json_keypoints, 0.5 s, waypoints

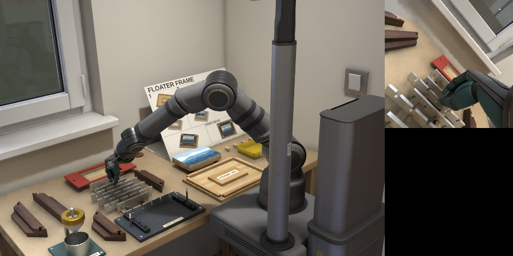R 506 307 56, 10 0 -100, 99 1 10, 6, tips 13 30 105, 18 48 105, 4 49 106. Base. Camera -700 928 749, 73 -58 -36, -63 -77 -4
{"arm": {"points": [494.3, 307.1, 175.2, 493.2, 307.2, 54.5, 519.3, 307.4, 57.1], "thumb": [12.7, 29.9, 104.6], "index": [18.0, 48.4, 105.1], "middle": [3.8, 49.0, 105.6]}, "base": [0.0, 0.0, 0.000]}

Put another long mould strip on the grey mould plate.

{"arm": {"points": [493.7, 306.8, 155.1, 493.2, 307.0, 34.4, 519.1, 307.2, 37.1], "thumb": [12.9, 29.9, 104.7], "index": [17.9, 48.5, 105.9], "middle": [3.8, 48.9, 105.6]}, "base": [-0.1, 0.0, 0.000]}
